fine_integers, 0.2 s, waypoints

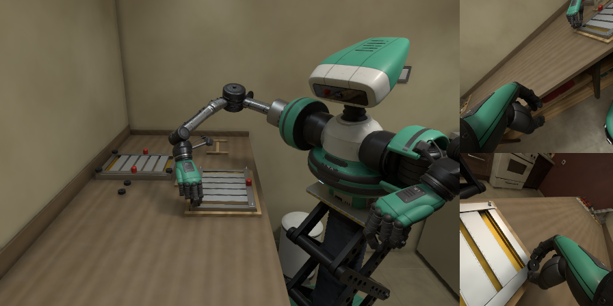R 493 -237 48, 0 0 -100, 12 99 0, 23, tips 15 27 125, 24 65 126, 7 66 126, -10 40 66, -21 39 59. L 327 310 194, -1 0 -100, -88 48 1, 16, tips 15 -31 125, 23 -61 126, 7 -62 126, -10 -40 66, -21 -39 59. Base. Camera 844 552 573, -49 -79 -38, -86 52 3
49280,-23729,4761,1812,31358,55,2326,1492,2682,12456,2408,6462,12615,665,6554,12570,-965,4040,6573,-2149,3911,5918,32728,30974,19450,16017,-26920,-88,1558,1548,-3118,12483,2328,-6150,12572,670,-6203,12564,-998,-4006,6586,-2149,-3923,5912,0,0,0

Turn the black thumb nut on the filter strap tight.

49295,-23739,4776,11457,29205,-4,529,1658,4092,12085,2273,5521,12361,587,5827,12260,-965,4040,6273,-2149,3911,5718,32766,30973,19485,15947,-26951,-154,1565,1534,-3135,12499,2312,-6063,12476,666,-6138,12468,-1003,-3999,6586,-2085,-3935,5752,-11,-51,-2
